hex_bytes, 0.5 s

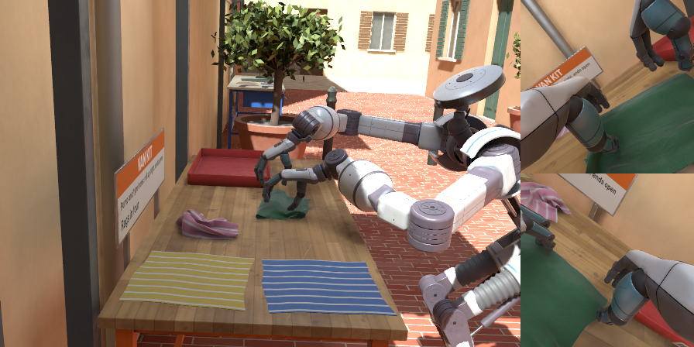R 76 545 1959, 0 100 0, -100 0 -4, 61, tips 21 18 153, 30 99 155, 5 99 155. L 94 570 1769, -41 91 3, 91 41 -10, 69, tips 21 -14 153, 30 -103 155, 5 -104 155. Base. Camera 1459, 1 26 97, 100 -4 0

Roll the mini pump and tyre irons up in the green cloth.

8008008008008008007C28008008008008008008008008008108D57A880080080068080F8037FF800800800800800800800800800
